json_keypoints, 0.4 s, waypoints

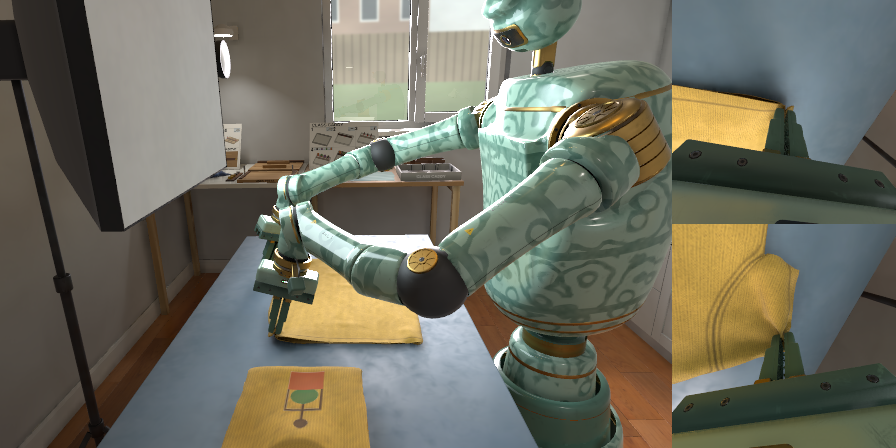R 665 -201 31, 40 -1 -92, 79 51 34, 4. L 588 119 31, 27 0 -96, 96 1 27, 3. Base. Camera 439 844 461, 4 -95 -30, -100 -3 -2
{"right": {"points": [617.7, -200.5, 140.9, 656.0, -207.5, 26.8, 675.0, -195.3, 35.0]}, "left": {"points": [555.4, 119.2, 146.2, 598.7, 119.6, 33.7, 576.9, 119.4, 27.6]}, "base": [0.0, 0.0, 0.000]}

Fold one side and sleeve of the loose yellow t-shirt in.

{"right": {"points": [579.3, -202.9, 134.9, 638.5, -207.5, 29.8, 658.2, -198.3, 43.7]}, "left": {"points": [544.9, 119.1, 144.0, 596.0, 119.9, 34.9, 577.2, 119.7, 28.0]}, "base": [0.5, -0.1, 0.000]}
